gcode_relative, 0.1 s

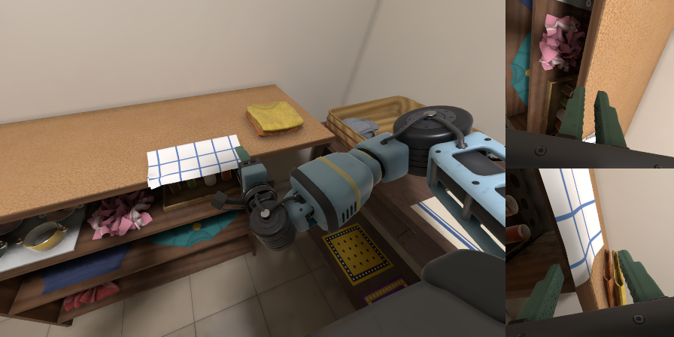R 579 -114 857, 99 0 -12, 12 0 99, 63. L 501 327 930, 74 0 -67, 67 1 74, 13. Base. Head -19 45. Camera 227 -26 1191, 67 -23 -70, -32 -95 0

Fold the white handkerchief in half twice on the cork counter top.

T1 G91 G1 X0.0 Y0.0 Z0.0 A0.0 B0.0 C0.0 S22.7
